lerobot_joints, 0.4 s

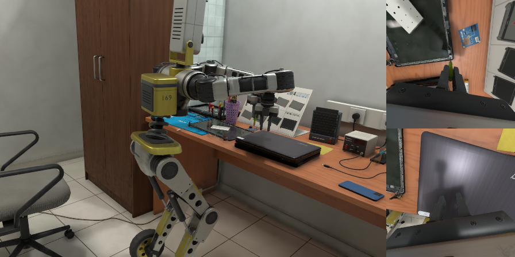R joints 103 36 -111 100 -83 72 23, 459 -143 856, 4 4 -100, 62 -79 0, 26. L joints 96 5 -108 50 -75 82 -56, 569 62 861, -1 3 -100, 99 -15 -1, 10. Torso joints 337. Base. Camera -671 -1324 1320, 49 82 -29, 86 -50 4
{"right_j1.pos": 102.5, "right_j2.pos": 36.4, "right_j3.pos": -111.3, "right_j4.pos": 100.0, "right_j5.pos": -83.3, "right_j6.pos": 71.7, "right_j7.pos": 22.9, "right_grip.pos": 24, "left_j1.pos": 95.5, "left_j2.pos": 5.5, "left_j3.pos": -108.4, "left_j4.pos": 49.9, "left_j5.pos": -75.1, "left_j6.pos": 81.8, "left_j7.pos": -56.4, "left_grip.pos": 9, "t1.pos": 336.6, "forward.pos": 0.0, "left.pos": 0.0, "turn_left.pos": 0.0}

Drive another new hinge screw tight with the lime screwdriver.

{"right_j1.pos": 102.6, "right_j2.pos": 36.4, "right_j3.pos": -111.3, "right_j4.pos": 100.0, "right_j5.pos": -83.2, "right_j6.pos": 71.8, "right_j7.pos": 22.8, "right_grip.pos": 24, "left_j1.pos": 94.7, "left_j2.pos": 5.7, "left_j3.pos": -106.6, "left_j4.pos": 49.7, "left_j5.pos": -76.6, "left_j6.pos": 82.1, "left_j7.pos": -108.3, "left_grip.pos": 0, "t1.pos": 335.7, "forward.pos": -0.1, "left.pos": 0.0, "turn_left.pos": 0.0}
